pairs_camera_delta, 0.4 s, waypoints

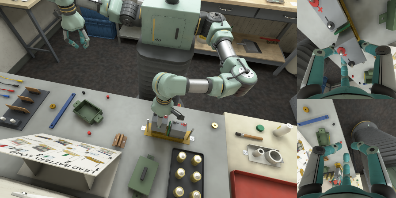R -321 -262 760, -2 58 82, 85 -42 32, 27, tips 0 -22 146, 19 11 147, -19 10 146. L 56 87 736, -2 57 82, -22 80 -56, 37, tips 0 41 147, 12 -15 142, -12 -15 142. Base. Camera 776, 2 -57 -82

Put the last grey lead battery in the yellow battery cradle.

R: position x=+0 y=+0 z=-1 rotation rx=+0.1 ry=+0.2 rz=+0.4 thumb thumb_x=+0 thumb_y=-1 thumb_z=+1 index index_x=+0 index_y=+0 index_z=+0 middle middle_x=-1 middle_y=+0 middle_z=+0 | L: position x=+4 y=+4 z=+2 rotation rx=-0.3 ry=+0.1 rz=+0.3 grip=-15 thumb thumb_x=+0 thumb_y=-35 thumb_z=-14 index index_x=-2 index_y=+24 index_z=-7 middle middle_x=+1 middle_y=+23 middle_z=-6 | base forward=+0 left=+0 turn_left=+0.0
